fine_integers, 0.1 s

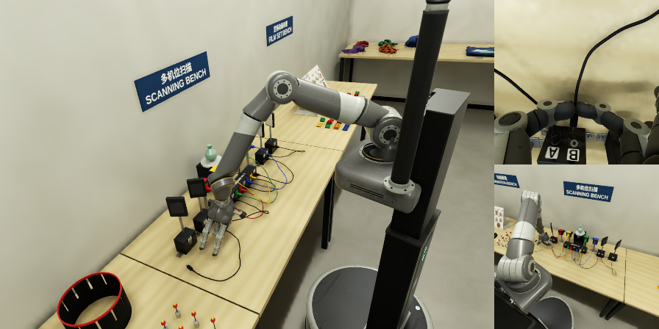R 507 419 36, 15 -2 -99, -25 97 -6, 0, tips 0 -14 158, 30 116 164, 0 8 160, -30 116 163. Base. Camera -272 1027 956, 60 -60 -52, -74 -67 -8
50719,41923,3589,-3793,29685,-589,0,0,-1435,15755,3034,11633,16361,0,840,16020,-3034,11627,16311,0,0,0

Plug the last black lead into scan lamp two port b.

52050,42327,3683,-3996,29743,-558,0,0,-1132,15592,3034,11561,16358,0,326,15753,-3034,11632,16304,7,0,0
